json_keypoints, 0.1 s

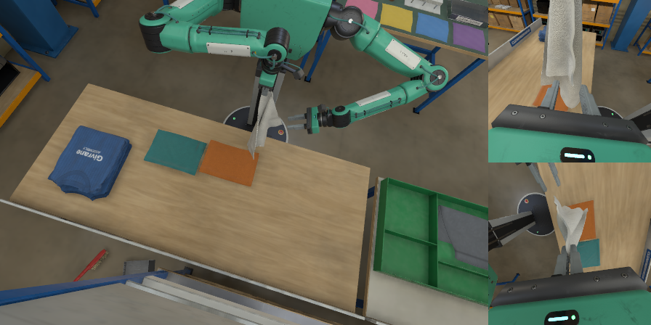R 440 28 1385, 0 0 -100, 100 0 0, 4. L 403 168 1178, 17 -88 -44, -98 -14 -11, 39. Base. Camera 1034 64 2123, -38 -4 -93, -28 96 8
{"right": {"points": [440.0, 28.6, 1504.9, 428.0, 28.4, 1384.9, 451.6, 28.4, 1384.9]}, "left": {"points": [381.6, 274.4, 1230.2, 373.6, 164.3, 1174.7, 431.4, 172.6, 1181.0]}, "base": [0.0, 0.0, 0.000]}

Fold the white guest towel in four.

{"right": {"points": [440.3, 28.6, 1505.0, 427.0, 28.5, 1385.0, 453.0, 28.5, 1384.9]}, "left": {"points": [385.9, 263.5, 1223.3, 378.1, 153.5, 1167.7, 435.8, 161.8, 1174.0]}, "base": [0.1, -0.1, 0.000]}
